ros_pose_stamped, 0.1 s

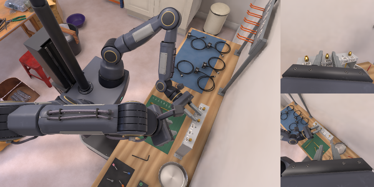R 515 -91 467, 38 41 -83, 74 -68 0, 27. L 596 104 248, 94 -32 -9, -32 -95 1, 30. Base. Camera 523 -299 1036, -25 42 -87, 87 49 -1
right_pose: {position: {x: 0.5148, y: -0.0914, z: 0.4672}, orientation: {x: -0.876, y: -0.384, z: -0.266, w: 0.118}}
right_gripper: {position: 0.0270}
left_pose: {position: {x: 0.5956, y: 0.1043, z: 0.2483}, orientation: {x: 0.729, y: -0.117, z: 0.665, w: 0.111}}
left_gripper: {position: 0.0304}
base: {forward: 0.0000, left: 0.0000, turn_left: 0.000}

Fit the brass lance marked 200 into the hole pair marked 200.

right_pose: {position: {x: 0.5146, y: -0.0914, z: 0.4672}, orientation: {x: -0.876, y: -0.384, z: -0.266, w: 0.117}}
left_pose: {position: {x: 0.5737, y: 0.1170, z: 0.2675}, orientation: {x: 0.729, y: -0.116, z: 0.665, w: 0.110}}
